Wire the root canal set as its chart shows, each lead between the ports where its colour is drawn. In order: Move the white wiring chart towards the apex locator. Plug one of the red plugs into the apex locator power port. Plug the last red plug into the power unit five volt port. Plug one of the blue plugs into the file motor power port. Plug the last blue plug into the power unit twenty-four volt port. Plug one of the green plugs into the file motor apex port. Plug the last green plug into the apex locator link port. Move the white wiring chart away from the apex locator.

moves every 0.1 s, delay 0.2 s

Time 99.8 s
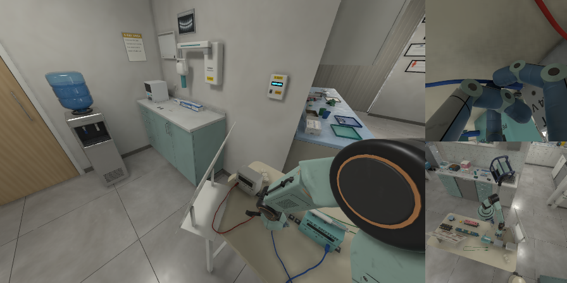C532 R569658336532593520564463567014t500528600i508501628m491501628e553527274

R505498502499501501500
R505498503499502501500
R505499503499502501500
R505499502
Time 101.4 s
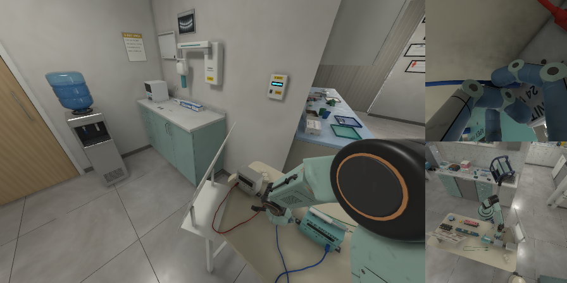C532 R577657341537590523565457563014t500528600i507499627m491499627e555529277

R506501506502500497500
R507501507
R508500507
R508500507
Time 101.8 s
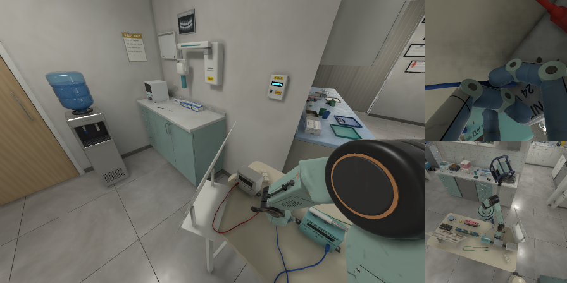C532 R578657342542587527562451561015t500528600i507496625m491496625e555529278

R507500507
R508501508t500499499
R509501509i491506498
Rm509506498
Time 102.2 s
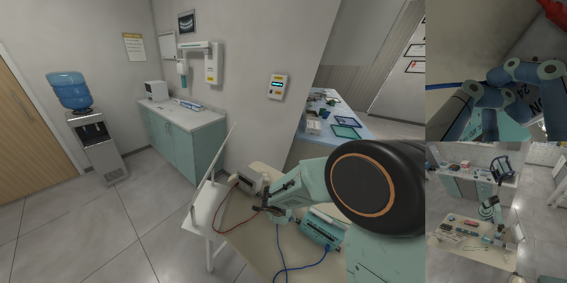C532 R580656344542586527562451561017t500528600i507494624m491494624e555530279

Rt500500501
R504501504
R502500502t500501502
R501500501
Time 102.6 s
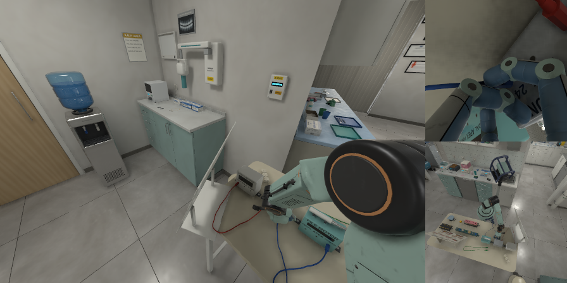C532 R580657344542586527562450561018t500527600i507491622m491492623e556530279

R500501500
R500501499
R499500498
R498500498
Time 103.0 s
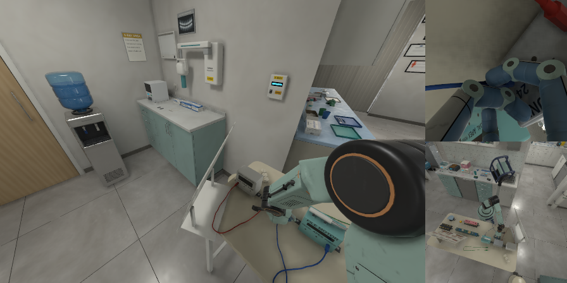C532 R579657343542586527562450561016t500528602i507494624m491495625e555530278

R498500497
R498500498
R499500499
hold
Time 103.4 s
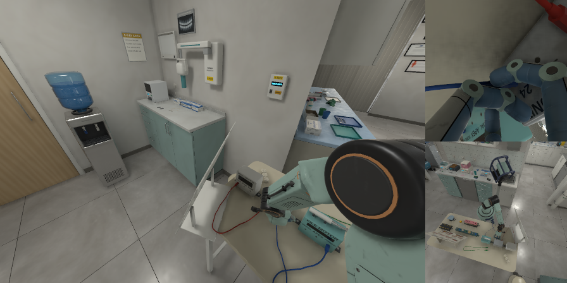C532 R578657342542586527562451561014t500529602i507498627m491499627e554529277

hold
R500498500t500484517i507507506m495506505
R501496501t500457530i512511507m491509506
R501493502i513512507m490511506
